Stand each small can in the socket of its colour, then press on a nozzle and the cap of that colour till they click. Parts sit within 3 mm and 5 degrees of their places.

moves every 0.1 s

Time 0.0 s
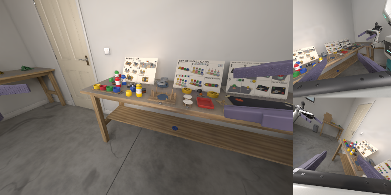C528 R547519303430529565558469575128e628566269 L425526304585507552552503414128e382586234 E491528

hold
R500498500 L500498500
R500494500e500494500 L500494500e500494500
R500488500e499489501 L500488500e501488500
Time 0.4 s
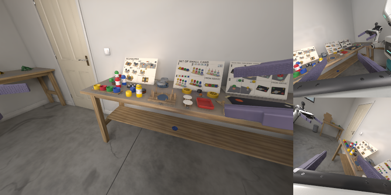C528 R547519303430529565558469575128e629566269 L425525304585507552552503414128e382586234 E491528

R500483500e499483501 L500483500e501482500
R500478500e501478499 L500478500e499479500
R500474500e504472497 L500474500e497475501
R500476500e503475498 L500476500e498477501
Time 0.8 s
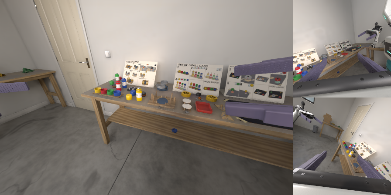C528 R547517304430529566558469575128e629565269 L425524304585507552552503414128e381586235 E491528

R500480500e500480500 L500480500e500480500
R500481500e499481501 L500481500e501481500
R500480500e500480500 L500480500e500480500
R500481500e499481500 L500481500e500481500
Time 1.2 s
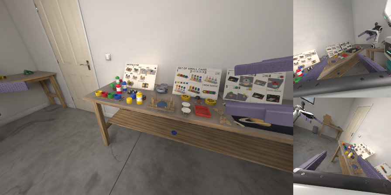C528 R547517304430529565558469575128e630564268 L425524304585507552552503414128e381584235 E491528

R500481500e499481500 L500481500e500481500
R500480500e500480500 L500480500e500480500
R500480500e500480500 L500480500e500480500
R500480500e500481501 L500481500e500481500
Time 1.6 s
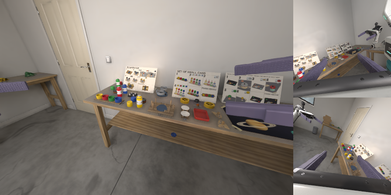C528 R547517303430529565558469575128e630564268 L425524304585507552552503414128e381584235 E491528

R500481500e500482500 L500482500e500482500
R500482500e499483500 L500482500e501482500
R500481500e499481500 L500480500e500480500
R500480500e500480500 L500480500e500480500
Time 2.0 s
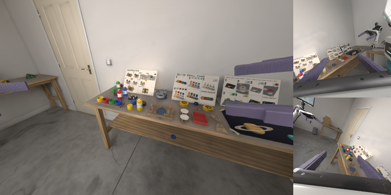C528 R547517303430529565558469575128e629564268 L425524304585507552552503414128e381585235 E491528

R500482500e499482501 L500482500e501482499
R500486500e496488503 L500486500e503485498
R500492500e496494503 L500492500e503491499
Le501497500
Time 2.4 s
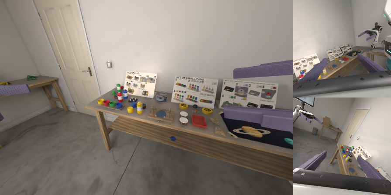C527 R547519303430529565558469575128e628566269 L425526304585507552552503414128e382586234 E491528

hold
hold
hold
hold
B501500501
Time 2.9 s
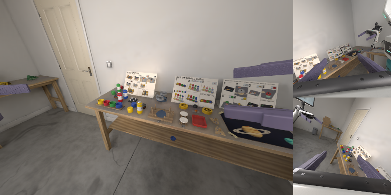C527 R547519303430529565558469575128e628566269 L425526304585507552552503414128e382586234 E491528

B505500505
B512500512
B520500520
B528501527
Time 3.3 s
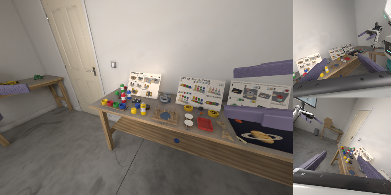C527 R547519303430529566558469575128e629566267 L425525304585507552552503415128e383586234 E491528

B534501533
B540501539
R499500501 L499500500 B546502545
B551503551
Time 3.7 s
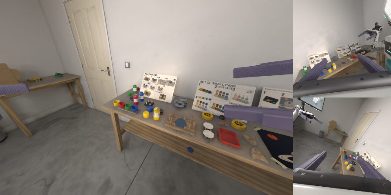C527 R547519304430529566558469575128e630566264 L425525304585507552552503415128e383586234 E491528

B556503555
B560503559
B563504563
R499500501 B566504566
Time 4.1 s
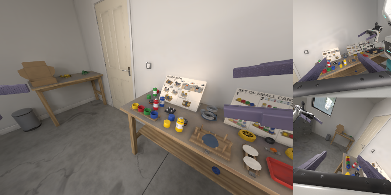C528 R547519304430529565558469575128e630566262 L425525304585507552552503415128e383586234 E491528

B568504568
B569504569
B570505569
B570505569
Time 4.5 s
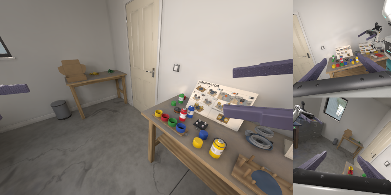C528 R547519304430529565558469575128e630566262 L425525304585507552552503415128e383586233 E491528

B569504568
B567504566
B564504564
B561504561
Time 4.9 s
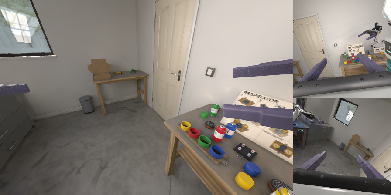C528 R547519304430529565558469576128e630566263 L425525304585507552552503415128e383586233 E491528

B557503557
R500500499 B553502552
B548502548
B542502542
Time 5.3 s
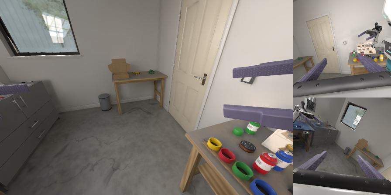C528 R547519304430529565558469576128e630566265 L425525304585507552552503415128e383586233 E491528

B536501536
B530501529
B523500523
B515500516
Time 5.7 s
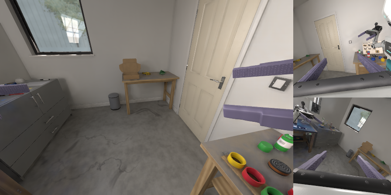C528 R547519304430529565558469576128e629566267 L425526304585507552552503414128e382586234 E491528

R501499498 L501500499 B508500509
B504500501
L501500500 B507500495
R501500500 B516500489
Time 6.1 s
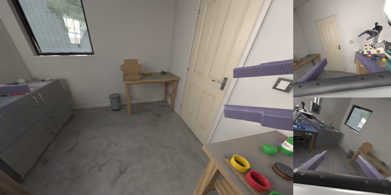C527 R547519304430529566558469575128e628566270 L425525304585507552552503415128e382586233 E491527

B526500484
B534499479
B541499474
B548499470
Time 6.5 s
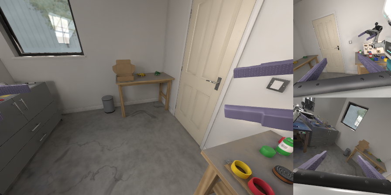C527 R547519303430529566558469575128e628566270 L425526304585507552552503415128e382586234 E491528

B554498466
L500500502 B559498462
R501501501 B563498460
B565497458
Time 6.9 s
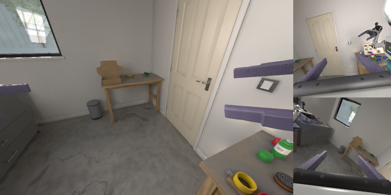C527 R548519303430529566558469575128e628566268 L425525304585507552552503414128e382586229 E491528

B567497457
R501500500 B568497456
B567497457
B565498458
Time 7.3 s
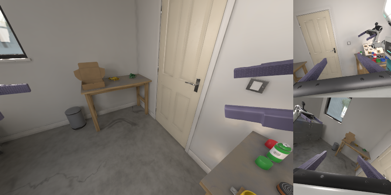C528 R548519303430529566558469575128e628566268 L425526304585507552552503414128e383586229 E491528

B563498459
B559498462
B554498465
B548498469
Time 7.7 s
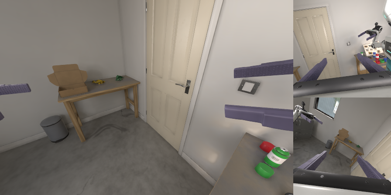C528 R548519303430529565558469575128e628566268 L425526304585507552552503414128e382586230 E491528

B541499474
B534500478
B526500483
R499500499 L499500498 B517500489
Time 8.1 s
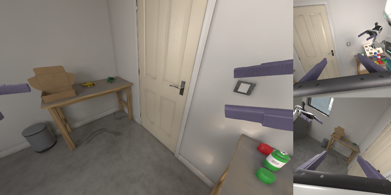C528 R548519303430529565558469575128e628566268 L425526304585507552552503414128e382586232 E491528

B508500495
R500499498 L500499498 B502500497
B500500493
B500500487
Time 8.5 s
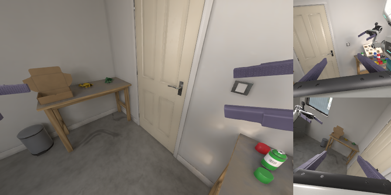C527 R547519303430529565558469575128e628566270 L425525304585507552552503414128e382586234 E491528

B500500480
B500500473
L501500500 B500500467
R501500500 B501500461
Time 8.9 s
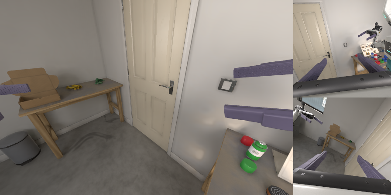C527 R547519303430529566558469575128e628566271 L425525304585507552552503414128e382586232 E491528

B501500455
B500500450
B500500445
B500500440
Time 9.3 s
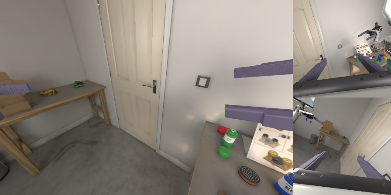C527 R548519303430529566558469575128e628566269 L426525304585507552552503414128e382586234 E491528

L500500501 B500500435
B500500431
B500500428
B500500425
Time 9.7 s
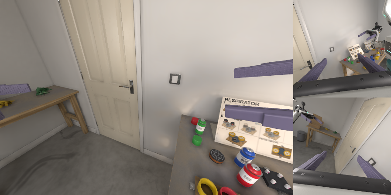C528 R548519303430529566558469575128e627566273 L426525304585507552552503414128e382586231 E491528

B500500423
B500500421
R501500499 L501500500 B500500419
L501500500500500500500 B500500418
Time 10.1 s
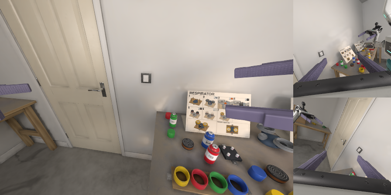C528 R548519303430529566558469575128e628566269 L426526304585507552552503414128e382586234 E491528

R500500500 B500500417
B500500418
B500500419
B500500420
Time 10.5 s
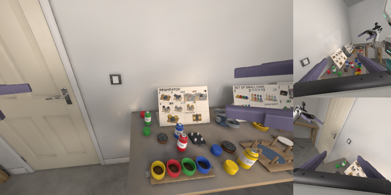C528 R548519303430529566558469575128e626566273 L426526304585507551551503414128e382586231 E491528

B500500421
B500500423
B500500426
B500500430
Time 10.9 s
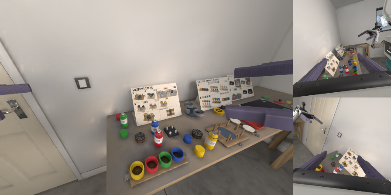C528 R548519303430529566558469575128e627566273 L426526304585507551551503414128e382586231 E491528

B500500433
L499500500 B500500437
B500500442
B500500447
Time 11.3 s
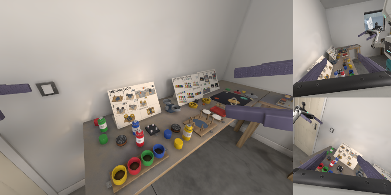C528 R548519303430529566558469575128e628566269 L426526304585507551551503414128e382586234 E491528

B500500453
L500500499 B500500458
R499500500 L499500499 B500500464
B500500470
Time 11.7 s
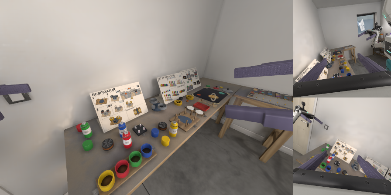C528 R548519303430529566558469575128e628566271 L425525304585507551551503414128e382586233 E491528

B500500476
B500500483
R499500501 L499500499 B500500490
hold
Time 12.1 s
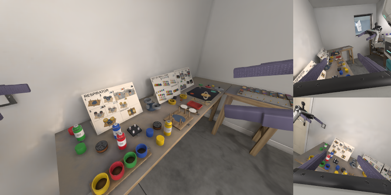C528 R547519303430529566558469575128e628566269 L425525304585507552551503414128e382586234 E491528

hold
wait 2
E502502
E515518
E536543
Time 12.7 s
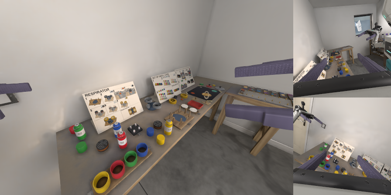C528 R548519303431529566558469575128e629566269 L426525304586507551551503414128e382586235 E492528

E554563
E555564
E538545
hold
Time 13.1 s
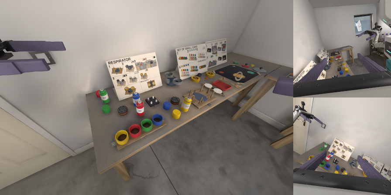C543 R563514293447529580574469560128e634561241 L444521322595507530530503405128e386581264 E504543

hold
hold
hold
hold
hold
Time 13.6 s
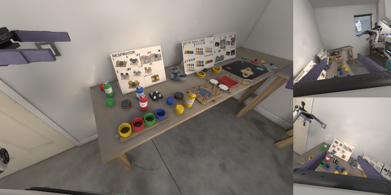C545 R565513292449529581575469558128e634560238 L447520324596507528528503404128e387580268 E506545

R502511511498501500460
R505522522497502501460
R507530530496502501460
R508534534495503501467
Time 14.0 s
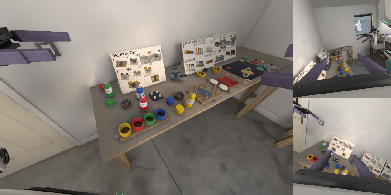C545 R566522301451532581577472558091e630569240 L447520324596507528528503404128e387580268 E506545

R508536535494503501500
R508536535494504501500
R508537536495504501500
R508537536495503501500
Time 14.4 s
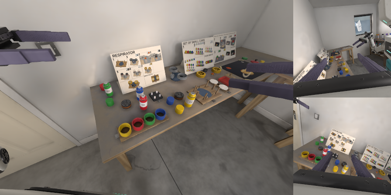C545 R570540319454538580580479556080e624580238 L447520324596507528528503404128e387580268 E506545

R509536536494503502500
R509536536494504502500
R508536536495504501500
R509536536495504501500
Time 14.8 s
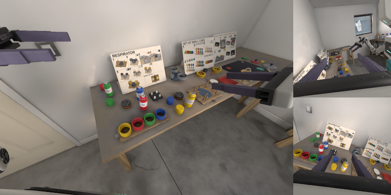C545 R573556335456544578583486554080e621585238 L447520324596507528528503404128e387580268 E506545

R509536536495504501500e491508509
R509536536495504501500e490508512
R508536536495503501500e490506513
R508537535495503501500e489505514
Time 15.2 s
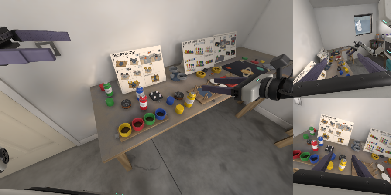C545 R577573350459550576585492551080e617588243 L447520324596507528528503404128e387580268 E506545

R507538533495504501500
R504541530495504501500
R501543524495503501500
R499543518496503501500
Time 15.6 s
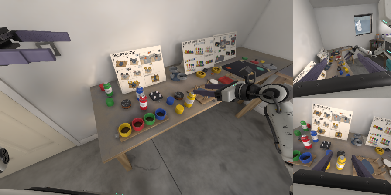C545 R578591362461555574588498548080e611591247 L447520324596507528528503404128e387580268 E506545

R498534512497503501500
R498524507498502500500
R499512503499501500500
hold
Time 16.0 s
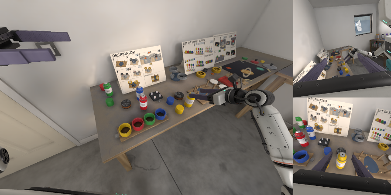C545 R577600365462557573589500546080e608593248 L447520324596507528528503404128e387580268 E506545

hold
R500500500
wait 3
R498510506
R496520511
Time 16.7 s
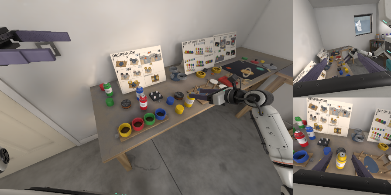C545 R577602366462557573589500546080e608594248 L447520324596507528528503404128e387580268 E506545

R495524512e488507505
R496522511e488507505
R496519509
R497514507500500500460
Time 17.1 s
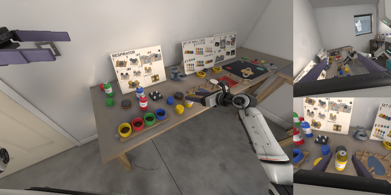C545 R575612371462557573589500546080e603596250 L447520324596507528528503404128e387580268 E506545

R498508504500500500460
R500503501500501500460
hold
R500500500500500500460
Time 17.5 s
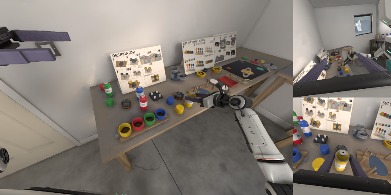C545 R574614372463557573589500546051e602597250 L447520324596507528528503404128e387580268 E506545

R500500500500500500460
R500500500500500500490
R500500500500500500490
R500500500500500500490
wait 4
R500482499500498500500
R497465498500496500500
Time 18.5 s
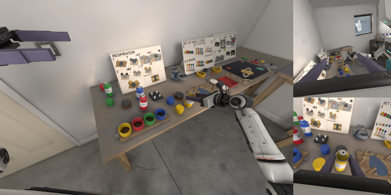C545 R574611372462557573588500547051e603596251 L447520324596507528528503404128e387580268 E506545

R488458494500494500500
R476463489500492500500
R464475483500492500500e497499505
R456489478500492500500e492506499
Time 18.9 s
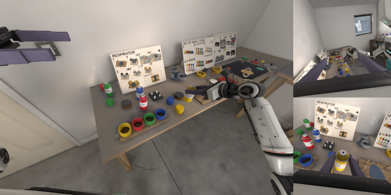C545 R567596368456557569584499554051e605592255 L447520324596507528528503404128e387580268 E506545

R452498476500492500500e491509496
R452500476500492500500e490509497
R452500477500492500500
R452501476500492501500
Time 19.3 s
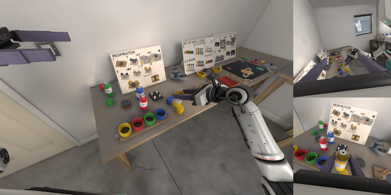C545 R543596356447558562576499565051e600596254 L447520324596507528528503404128e387580268 E506545

R452501476500492501500
R452500476500492500500
R452500476500493500500
R453500476500493501500e480509503
